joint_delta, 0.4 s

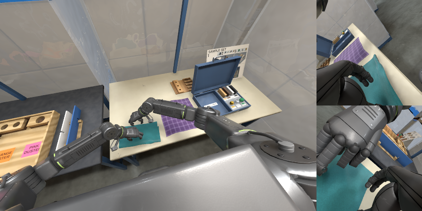R joints 43 18 -71 78 70 -50 -41, 458 42 887, 1 0 -100, 7 100 1, 43, tips 13 11 105, 20 67 105, 5 67 105, -8 34 55, -18 33 50. L joints 31 43 -70 106 66 -47 -39, 359 65 886, 1 -1 -100, -3 100 -1, 42, tips 13 -12 105, 20 -67 105, 6 -67 105, -9 -34 55, -18 -33 50. Torso joints 882. Base. Head -15 55. Camera 124 -17 1541, 55 -14 -82, -25 -97 0

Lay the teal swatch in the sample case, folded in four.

R507477496472515491470501t500500500i501499500m500501499r500500500l501500499 L516473489476517479473501t500501500i500499500m500500500r500500500l500500500 B500500500
